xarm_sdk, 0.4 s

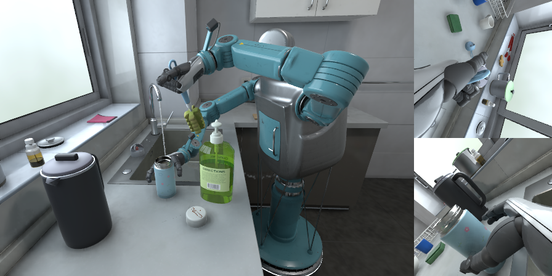R 638 185 290, 11 99 -9, 99 -11 -5, 90, tips 16 -3 124, 21 101 125, 4 102 125. L 647 260 640, 97 -22 12, -23 -60 77, 0, tips 65 -96 79, 23 -45 60, 5 -44 56. Base. Camera 624 828 695, -19 -90 -39, -98 22 -1
right.set_servo_cartesian([638.3, 185.2, 290.1, -149.2, -84.1, 52.8])
right.set_gripper_position(793)
right.move_thumb(15.6, -3.2, 124.3)
right.move_index(20.8, 100.6, 125.3)
right.move_middle(4.1, 102.0, 125.2)
left.set_servo_cartesian([646.7, 259.7, 639.9, 81.4, -39.0, 82.7])
left.set_gripper_position(0)
left.move_thumb(64.6, -96.1, 79.3)
left.move_index(23.0, -44.8, 60.4)
left.move_middle(4.6, -43.8, 55.7)
base.move(0.0, 0.0, 0.0)

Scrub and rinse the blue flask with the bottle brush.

right.set_servo_cartesian([642.1, 228.5, 285.1, -149.3, -84.0, 52.8])
right.set_gripper_position(648)
right.move_thumb(15.1, 6.3, 124.3)
right.move_index(20.7, 91.4, 125.5)
right.move_middle(4.1, 94.0, 125.1)
left.set_servo_cartesian([646.6, 259.4, 640.1, 81.5, -38.9, 82.6])
left.move_thumb(63.7, -95.9, 79.3)
left.move_index(23.4, -47.3, 55.6)
left.move_middle(5.6, -48.4, 51.8)
